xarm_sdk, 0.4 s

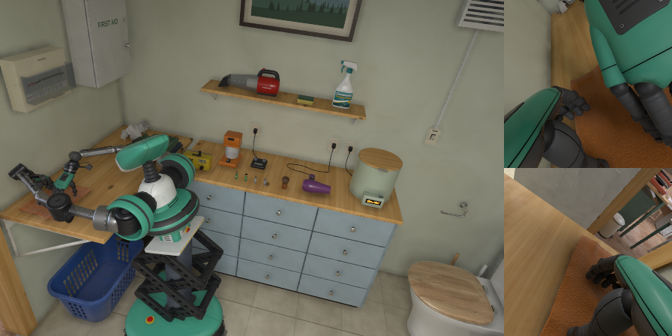R 568 49 885, 0 1 -100, 3 100 1, 76, tips 15 2 125, 21 92 125, 4 92 125, -13 93 122, -27 92 108. L 697 59 888, 1 -1 -100, -18 98 -2, 76, tips 14 -2 125, 21 -93 125, 4 -92 125, -12 -93 121, -28 -94 108. Base. Camera -640 1120 2011, 21 -83 -52, -95 -30 10
right.set_servo_cartesian([568.1, 49.0, 885.1, 179.5, -0.2, 178.2])
right.set_gripper_position(670)
right.move_thumb(14.7, 1.5, 124.6)
right.move_index(20.9, 92.0, 125.2)
right.move_middle(3.9, 92.3, 125.5)
right.move_ring(-12.8, 92.6, 121.6)
right.move_little(-27.0, 92.2, 108.1)
left.set_servo_cartesian([696.6, 59.4, 888.5, -179.1, 0.4, -169.9])
left.set_gripper_position(673)
left.move_thumb(14.5, -1.5, 124.7)
left.move_index(20.7, -92.7, 125.3)
left.move_middle(4.2, -92.4, 125.4)
left.move_ring(-12.3, -92.9, 121.4)
left.move_little(-27.8, -93.7, 107.6)
base.move(0.0, 0.0, 0.0)

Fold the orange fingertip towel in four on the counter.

right.set_servo_cartesian([567.4, 49.0, 876.6, 179.0, -0.3, 178.2])
right.set_gripper_position(672)
right.move_thumb(14.7, 1.4, 124.6)
right.move_index(20.9, 91.9, 125.2)
right.move_middle(4.0, 92.5, 125.5)
right.move_ring(-12.7, 92.5, 121.5)
right.move_little(-27.5, 94.6, 107.1)
left.set_servo_cartesian([696.0, 59.4, 875.7, -179.0, 0.4, -169.9])
left.set_gripper_position(676)
left.move_thumb(14.6, -1.3, 124.7)
left.move_index(20.7, -92.8, 125.3)
left.move_middle(4.3, -92.6, 124.6)
left.move_ring(-12.3, -93.1, 121.4)
left.move_little(-27.8, -93.9, 107.7)
base.move(0.2, 0.0, 0.0)
